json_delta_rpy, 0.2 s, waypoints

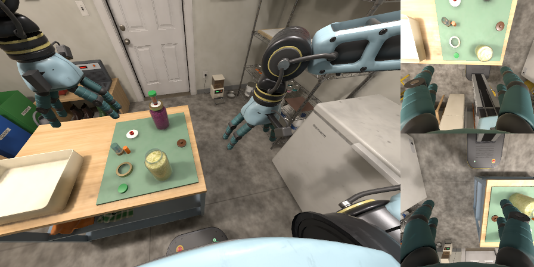R 350 -226 1128, -1 1 -100, 0 100 1, 112, tips 19 -66 131, 19 66 131, -19 66 131, -19 -66 131. L 450 188 1215, 0 0 -100, 0 -100 0, 112, tips 19 66 131, 19 -66 131, -19 -66 131, -19 66 131. Base. Head -12 50. Camera 145 -39 1439, 62 -12 -77, -21 -98 -1

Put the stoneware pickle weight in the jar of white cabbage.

{"right": {"position": {"x": -4.1, "y": 7.4, "z": 3.3}, "rotation": {"roll": -0.3, "pitch": -0.2, "yaw": 0.0}}, "left": {"position": {"x": -4.7, "y": 7.8, "z": 0.9}, "rotation": {"roll": -0.4, "pitch": -0.1, "yaw": 0.0}}, "base": {"forward": 3.9, "left": 46.9, "turn_left": -5.6}}
